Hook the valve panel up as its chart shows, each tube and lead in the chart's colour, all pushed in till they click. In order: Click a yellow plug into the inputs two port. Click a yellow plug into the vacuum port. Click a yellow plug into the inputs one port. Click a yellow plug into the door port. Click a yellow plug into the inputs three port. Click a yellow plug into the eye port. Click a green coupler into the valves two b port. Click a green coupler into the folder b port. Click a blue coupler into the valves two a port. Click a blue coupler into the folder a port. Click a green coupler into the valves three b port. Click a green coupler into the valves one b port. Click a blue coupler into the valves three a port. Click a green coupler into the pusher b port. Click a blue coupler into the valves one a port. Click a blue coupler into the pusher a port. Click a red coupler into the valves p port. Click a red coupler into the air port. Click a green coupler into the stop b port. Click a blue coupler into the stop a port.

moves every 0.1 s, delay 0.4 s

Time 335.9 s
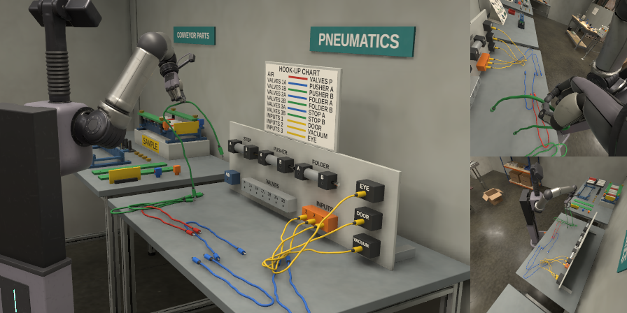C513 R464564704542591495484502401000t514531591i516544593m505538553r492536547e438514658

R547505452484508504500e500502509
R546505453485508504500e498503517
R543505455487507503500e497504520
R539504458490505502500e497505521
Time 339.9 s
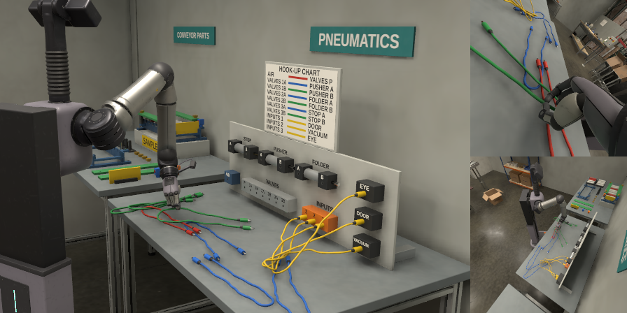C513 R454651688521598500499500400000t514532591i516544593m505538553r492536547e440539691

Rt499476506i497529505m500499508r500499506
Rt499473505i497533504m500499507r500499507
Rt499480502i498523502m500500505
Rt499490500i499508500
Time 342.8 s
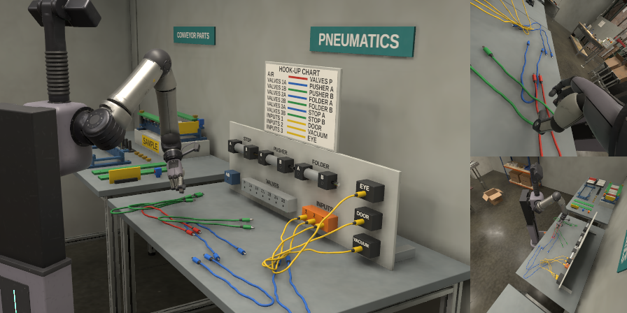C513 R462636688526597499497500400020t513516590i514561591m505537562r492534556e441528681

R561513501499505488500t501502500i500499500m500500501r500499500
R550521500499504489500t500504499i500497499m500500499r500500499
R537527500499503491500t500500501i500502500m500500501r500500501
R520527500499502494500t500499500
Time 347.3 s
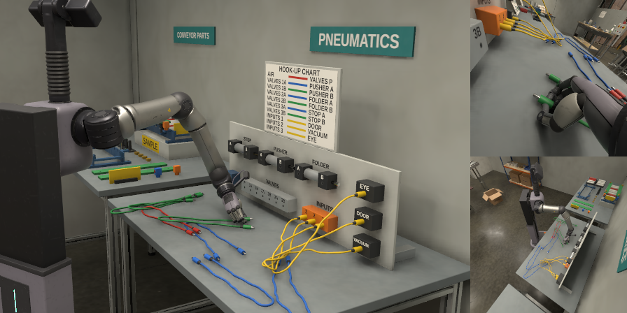C513 R511661684552585496493500400002t514528590i516548592m506537555r492534550e455562689

Ri501490494m500501499r500501499
hold
R499498499
hold
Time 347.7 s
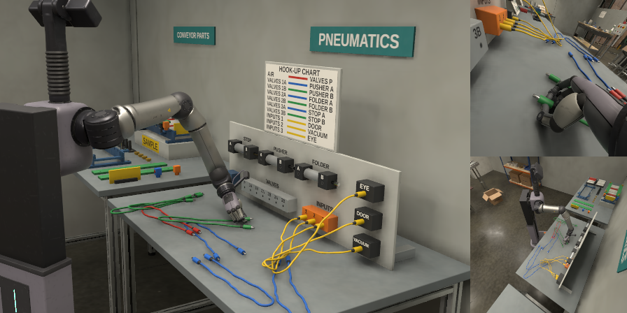C513 R511661684552585496493500400003t515527590i516548591m506537553r492535548e455562689

hold
hold
R499499500
hold
R499498500
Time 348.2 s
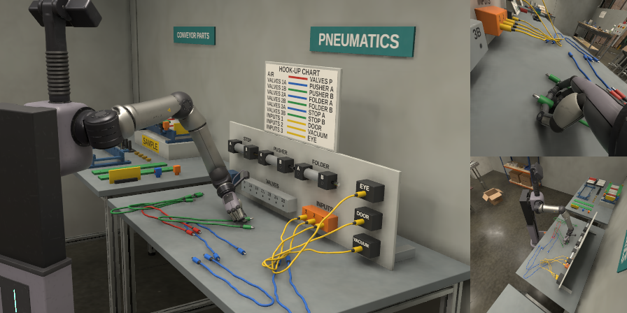C513 R511661684552585496493500400003t515527590i516548591m506538552r492536547e455562689

R499495500
R499490500
R499481500
R499474499499499500500
R499470500498497501500
R499470500496495502500
R499473501492491503500
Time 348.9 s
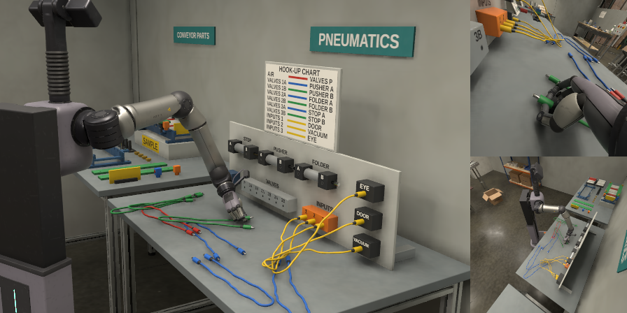C513 R511659684552585496493500400003t515527590i516548591m506538552r492536547e455560689

R499477502489488503500e489487505
R498482503487485503500
R497485503486484503500
R496489504485483503500
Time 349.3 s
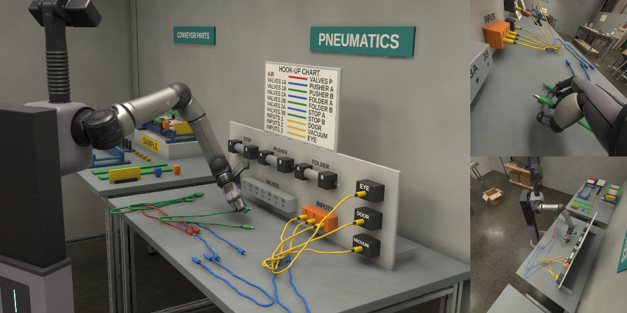C513 R511650684551586496497497400003t515527590i516548591m506538552r492536547e453552687

R496493504485483502500
R496499505485483501500
R498504506486483500500
R503508508488485499500
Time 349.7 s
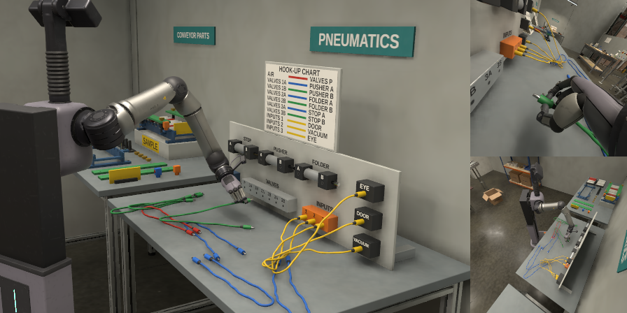C513 R511643685549587491517480403003t515527590i516548591m506538552r492536547e449549690

R510510511490488499500
R518510513493492499500
R522508514
R519505511499498500500
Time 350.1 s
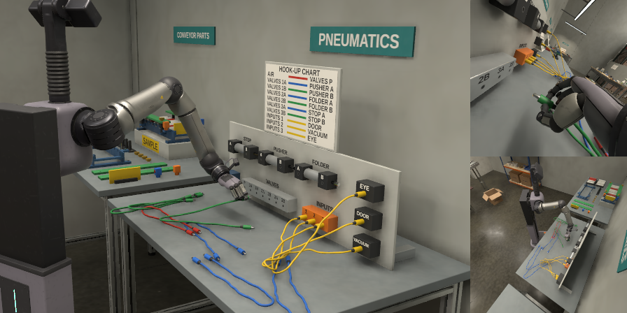C513 R510644686550586486533466412003t515527590i516548591m506538552r492536547e445552695

R514501508500499500500t503513494i502488493
R507499504t503515492i502486491
Rt502511494i502489494r500501499
Rt501510495i502490495
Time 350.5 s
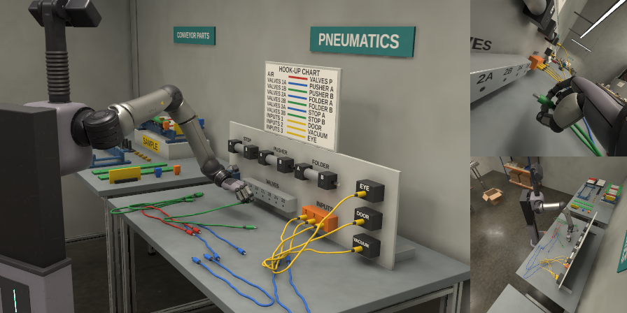C513 R517647690552584484541459418003t515527590i516548591m506538552r492536547e448560696

hold
hold
hold
hold
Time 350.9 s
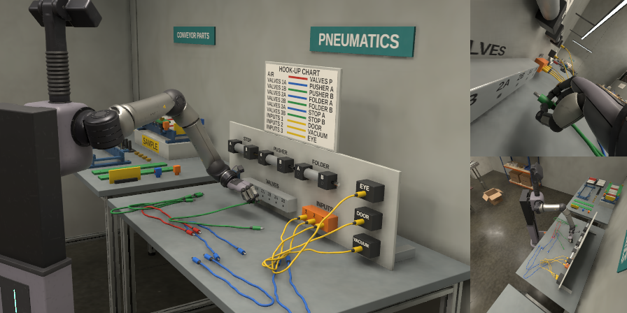C513 R519648692551584484542459419003t517527589i516548591m506538552r492536547e449561695

hold
hold
hold
hold
hold
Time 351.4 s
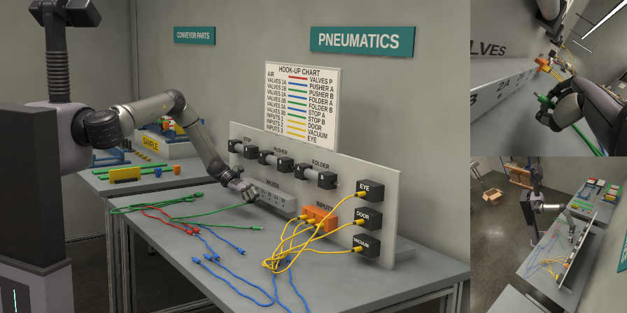C513 R520648692552584484542460419003t517527589i516548592m506538552r492537546e449561695

hold
hold
hold
Rt500510496i502489493
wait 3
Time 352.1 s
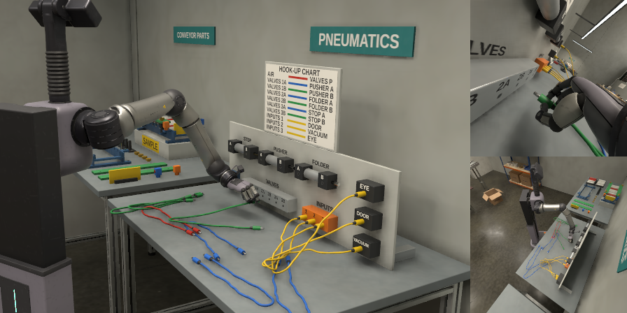C513 R520648692552584484542460419003t517527589i516548592m506538552r492537546e449561695

hold
hold
hold
hold
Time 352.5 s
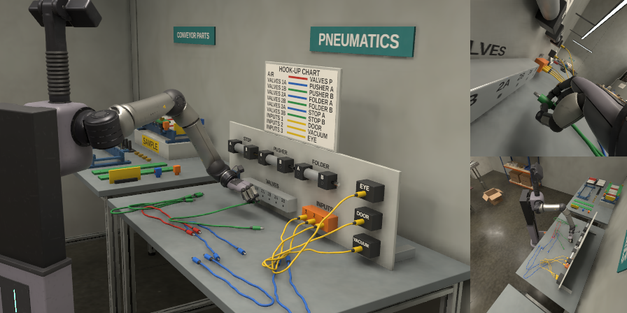C513 R520648692552584484542460419003t516527590i515548592m506538552r492537546e449561695

hold
hold
hold
hold
hold
